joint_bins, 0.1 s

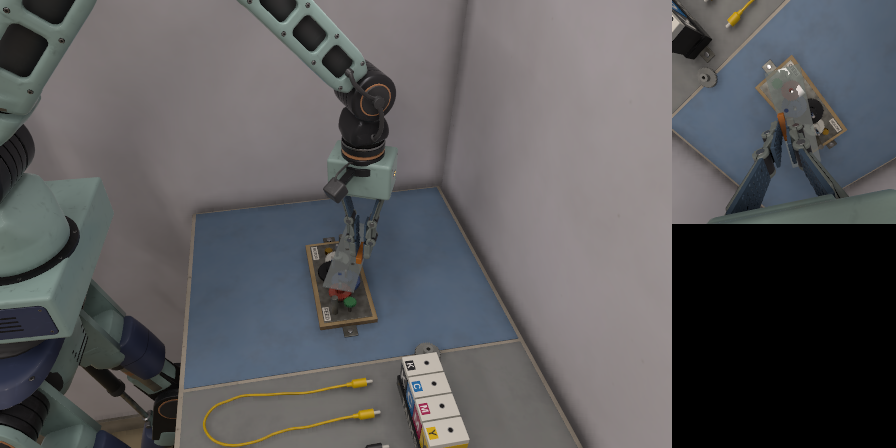R joints 4 37 14 104 -13 41 -51, 518 59 933, 0 0 -100, -93 37 0, 9. Torso joints 412. Camera 411 -572 1515, 8 76 -64, 99 -12 -2

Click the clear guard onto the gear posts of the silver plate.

128 128 131 130 123 127 118 0 128
